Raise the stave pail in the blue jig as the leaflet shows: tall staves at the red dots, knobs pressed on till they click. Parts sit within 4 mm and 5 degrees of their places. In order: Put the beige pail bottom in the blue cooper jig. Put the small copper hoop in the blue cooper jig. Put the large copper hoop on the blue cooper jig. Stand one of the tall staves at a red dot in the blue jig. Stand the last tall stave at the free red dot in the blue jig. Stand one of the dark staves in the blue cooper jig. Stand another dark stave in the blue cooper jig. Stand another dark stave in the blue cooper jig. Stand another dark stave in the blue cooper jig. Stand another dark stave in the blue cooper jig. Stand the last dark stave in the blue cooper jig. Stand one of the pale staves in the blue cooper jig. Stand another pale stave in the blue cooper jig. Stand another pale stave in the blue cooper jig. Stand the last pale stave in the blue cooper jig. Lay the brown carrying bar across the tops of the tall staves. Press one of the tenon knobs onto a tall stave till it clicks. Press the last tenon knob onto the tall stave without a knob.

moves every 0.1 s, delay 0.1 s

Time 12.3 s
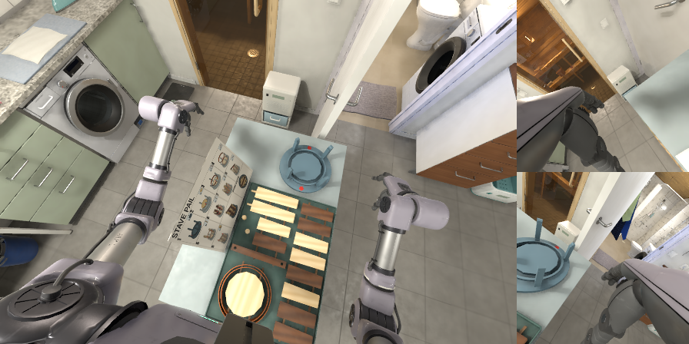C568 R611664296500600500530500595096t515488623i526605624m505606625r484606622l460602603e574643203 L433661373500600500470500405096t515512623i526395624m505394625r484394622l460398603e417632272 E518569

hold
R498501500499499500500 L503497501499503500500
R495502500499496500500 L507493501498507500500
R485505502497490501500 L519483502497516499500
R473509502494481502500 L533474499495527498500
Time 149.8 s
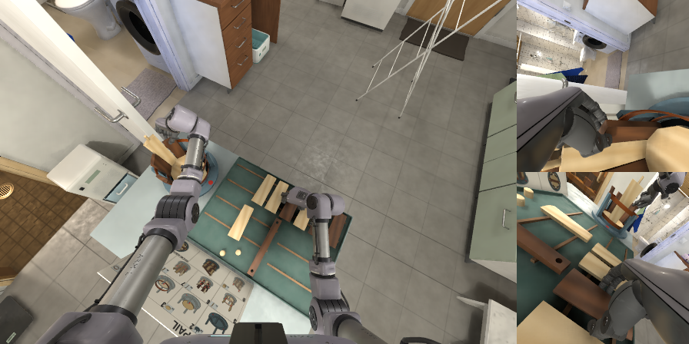C568 R539703293500600501413499550054t515512624i524581625m505581625r489540566l473538560e549648205 L406669356457584466551491414010t515465624i522441625m505441625r488457556l472460551e447621271 E500569

hold
L500501500
hold
hold
Rt500502500i500498500m500499500 L500500499t502489497i500507498m500505498
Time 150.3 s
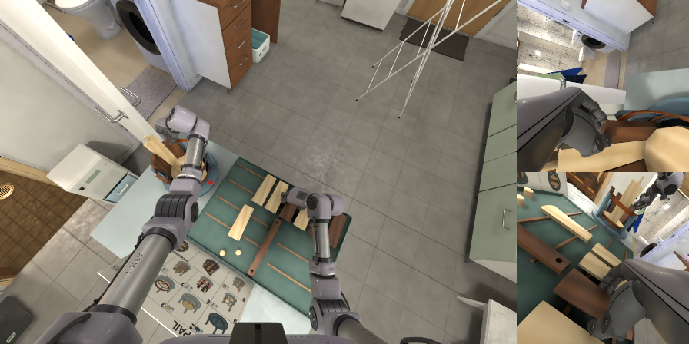C568 R539703293499600501413499550054t515512624i524581625m505581625r489540566l473538560e549648205 L406669356457584466550491414009t515466624i521441625m505441625r488457556l472460551e447621271 E500569

Rt500505500i500495500m500495500 L500499500t501496499i500502499m500502499
Lt500501500i500499500m500499500
Rt500505500i500495500m500495500
Rt501505500i500497500m500499500 Lt500501500i500499500m500499500
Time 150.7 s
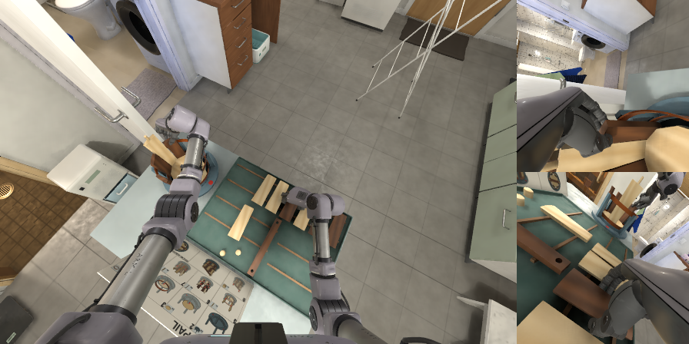C568 R539703293500600501414499550047t515515624i523578626m505578625r489540566l473538560e549648205 L406669356457584466550491414012t515467624i522440626m505440625r488457556l472460551e447620271 E500569

Rt502518497i499491498m500493498r500500498l500500498 L500498500i500499500m500499500
R500498499t503530492i499485497m500487496r500500497 L499489501t500503500i500497500m500497500
R500493500499500500500t503531492i499484497m500486496r500500497l500500497 L499479502500500499500t500507500i501493500m500493500r500501503l500501502
R499482502499501500500t502529492i499484497r500500497 L503472503500502495500t500510500i501490500m500491500r500501505l501502505
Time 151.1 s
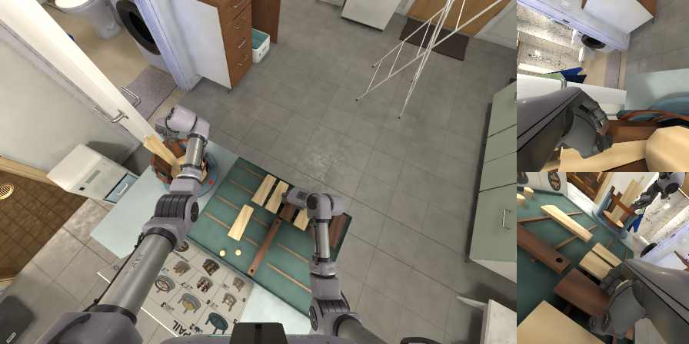C568 R539703293500600500413500550043t515519624i523577625m505577625r489540564l473538558e549648205 L406666356457584466550491414017t515469624i522437626m505437625r488457556l472460551e447620272 E500569

R497473507497502502500t502525494i499485497m500487497r500500497l500500498 L511473503500504490500t500511500i501489500m500489500r500501505l501502506
R488472520491507507500t502522495i499487498m500489498r500500497l500500498 L524481502500509481500t500512500i501489500m500489500r500501506l500501505
R479475535484513512500t502519496i499489498m500491498r500500497l500500498 L537489502500515474500i501492500m500491500r500501505l500500504
R470477545478517515500t502516497i499490499m500492499r500501497l500500498 L545490503501520472500r500501504
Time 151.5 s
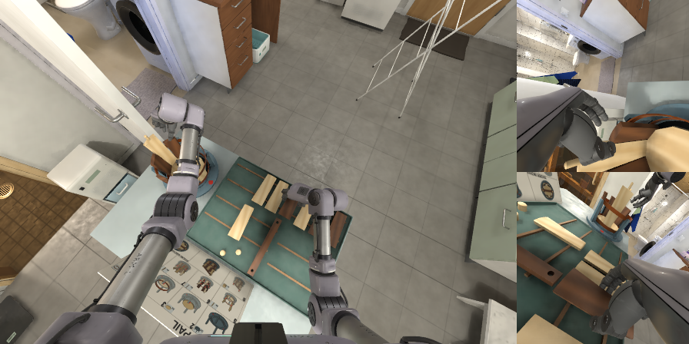C568 R535693298493599492417499556043t514518624i523576625m505576625r489540560l473538555e548648215 L413657357472591469539482410044t515483624i523424626m505424626r489459563l473462557e446621271 E500569

R465477548474519517500t502514498i499491499m500493499r500501497l500501498 L549486502503524473500
R462474546472519516500t502513498i499492499l500501498 L550481499505526475500
R461470544471518515500t502512498m500494498r500501498l500501498 L550476497507527477500
R459466541471517514500l500501498 L548472494508528479500
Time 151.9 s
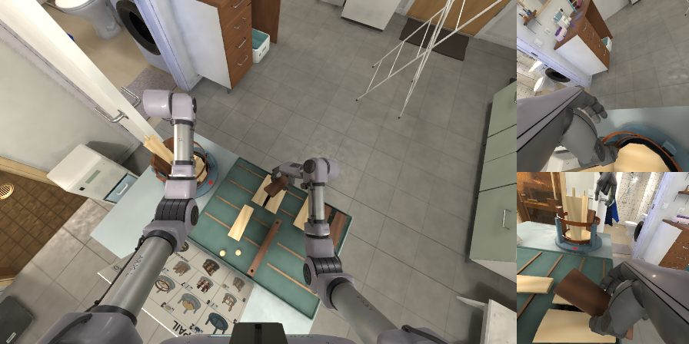C568 R519682316465585461434508575044t514517624i523576625m505576625r488541557l473539553e545641241 L434650358497598480498480402050t515486624i523421626m505420626r489460566l473462559e446623268 E500569

R458462540470516513500m500495499r500502499 L548468491510530481500
R459461535471514512500t501515498m500494499l500501499 L545466488511530483500
R457459532472513512500t501517497i499491499m500493499 L545464483513531485500
R457461527474512513500 L541465479514530487500
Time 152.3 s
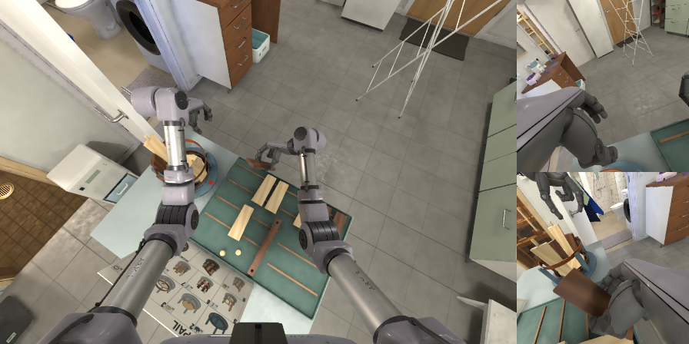C568 R501665331441554440448531579044t515517624i523576625m505576625r488543556l472540551e541627262 L455637354516598492454500411050t515486624i523421626m505420626r489460566l473462559e446626266 E500569

R460465521478510513500 L538469477513528488500
R471475513485507510500t502516497m500493498 L531485479510521491500
R483486507492505506500 L524501484506513495500
R494496502t502514498i499492499 L515509490502506497500
